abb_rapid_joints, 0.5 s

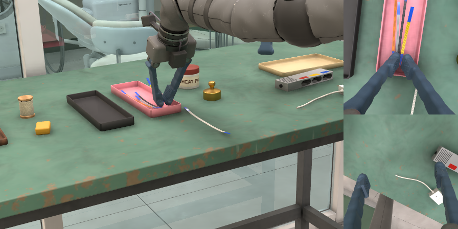R joints 91 40 -85 98 131 -117 92, 543 -188 144, 0 0 -100, 9 -100 0, 124. L joints 74 -6 -63 32 83 -82 19, 756 -47 32, 29 -23 -93, -62 -78 0, 4. Camera 205 1074 429, 40 -85 -33, -91 -42 -4
T_ROB_R: MoveAbsJ [90.7,39.9,-85.1,97.9,130.5,-117.1,92.4], vmax, fine, tool0;
T_ROB_R: g_MoveTo 124.0;
T_ROB_L: MoveAbsJ [74.4,-5.9,-62.9,32.3,83.1,-82.2,18.7], vmax, fine, tool0;
T_ROB_L: g_MoveTo 3.9;

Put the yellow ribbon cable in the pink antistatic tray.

T_ROB_L: MoveAbsJ [74.3,-6.1,-63.0,31.7,82.8,-81.7,18.5], vmax, fine, tool0;
T_ROB_L: g_MoveTo 13.2;
